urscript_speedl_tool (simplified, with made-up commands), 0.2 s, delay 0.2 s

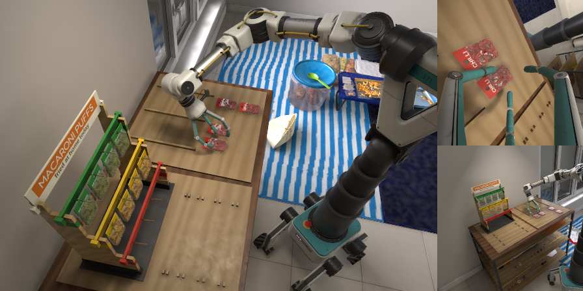R 35 947 791, 56 82 -13, 21 -29 -93, 75, tips 0 -44 199, 38 22 200, -38 21 200. Base. Camera 1020, 3 79 62, 100 -4 0

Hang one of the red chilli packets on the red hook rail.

speedl(in_tool([0.000, 0.000, 0.000, 0.00, 0.00, 0.00]), a=5)
rq_move(145)
set_thumb([0.000, 0.000, 0.000])
set_index([0.000, 0.000, 0.000])
set_middle([0.000, 0.000, 0.000])
set_base([0.000, 0.000, 0.00])
